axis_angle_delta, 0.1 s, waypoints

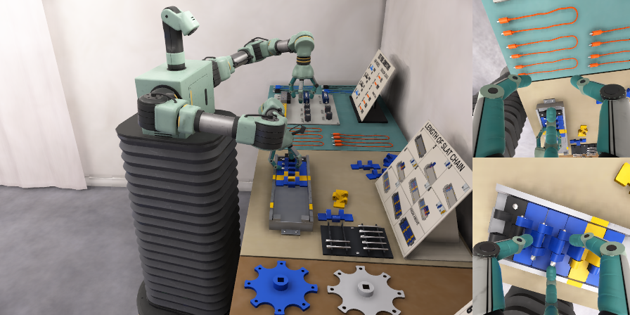R 410 118 59, 26 15 -95, 2 -99 -15, 66, tips 0 -41 143, 35 20 143, -36 21 143. L 389 458 215, -1 0 -100, 83 55 0, 71, tips 0 44 146, 38 -22 146, -37 -21 146. Base. Camera 698 -1261 807, -31 84 -45, 94 33 -4

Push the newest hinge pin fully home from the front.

right position: 0.4 0.1 0.1; rotation: -0.63 0.73 0.26 0.4; gripper: 6.6; thumb: 0.0 0.0 0.0; index: 0.0 0.0 0.1; middle: 0.1 -0.1 0.0
left position: 0.0 0.0 0.0; rotation: -0.04 -0.36 0.93 0.4; gripper: 7.1; thumb: 0.0 0.0 0.0; index: 0.0 0.0 0.0; middle: 0.1 0.1 0.0
base: 0.1 0.1 0.0
